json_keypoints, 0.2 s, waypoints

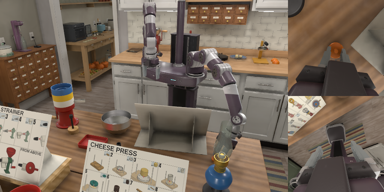R 282 -38 1103, 0 0 -100, 0 -100 0, 94. L 467 521 810, 33 -24 -91, -57 -82 1, 33. Base. Camera 1476 769 1588, -74 -54 -40, -58 81 -1
{"right": {"points": [282.4, -38.2, 1222.6, 282.0, 19.0, 1102.7, 282.1, -95.0, 1102.5]}, "left": {"points": [428.0, 549.7, 919.6, 451.9, 499.2, 810.1, 482.4, 542.7, 809.6]}, "base": [0.0, 0.0, 0.000]}

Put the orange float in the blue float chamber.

{"right": {"points": [282.4, -38.2, 1222.6, 282.1, 19.1, 1102.7, 282.1, -94.9, 1102.5]}, "left": {"points": [428.7, 550.2, 919.9, 462.0, 513.2, 810.2, 473.5, 529.6, 810.0]}, "base": [-0.1, 0.0, 0.001]}
